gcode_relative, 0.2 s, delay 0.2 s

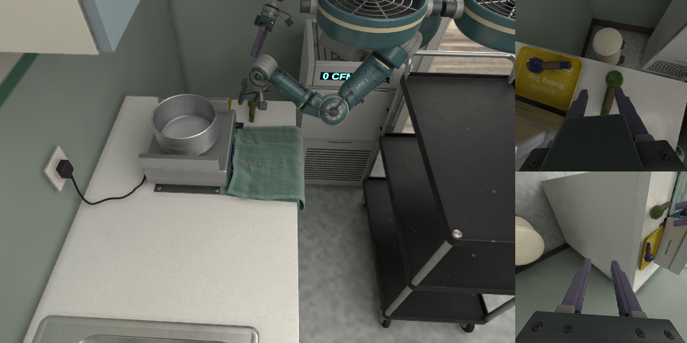R 416 -157 963, 34 58 -74, 21 72 66, 33. L 421 123 972, 24 -42 -88, -93 -36 -9, 45. Camera 338 1072 1796, 4 -62 -79, -100 -5 0

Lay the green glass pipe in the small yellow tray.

T2 G91 G1 X-2.2 Y1.9 Z-0.6 A0.5 B0.1 C-2.9 S44.7
